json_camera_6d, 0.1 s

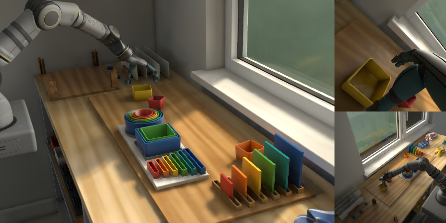R -101 -117 1714, 5 92 39, 99 -11 12, 81, tips 13 -14 101, 17 93 102, 3 94 103. Base. Camera 651, -4 -92 -39
{"arm": {"position": [-0.101, -0.117, 1.714], "rotation": [-0.151, -0.377, 0.914, 0.987, -0.105, 0.120], "gripper": 0.081, "thumb": [0.013, -0.014, 0.101], "index": [0.017, 0.093, 0.102], "middle": [0.003, 0.094, 0.103]}, "base": [0.000, 0.000, 0.000]}

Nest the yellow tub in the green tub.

{"arm": {"position": [-0.103, -0.117, 1.727], "rotation": [-0.149, -0.380, 0.913, 0.987, -0.115, 0.114], "gripper": 0.081, "thumb": [0.013, -0.015, 0.101], "index": [0.017, 0.093, 0.102], "middle": [0.003, 0.094, 0.103]}, "base": [0.000, 0.000, 0.000]}
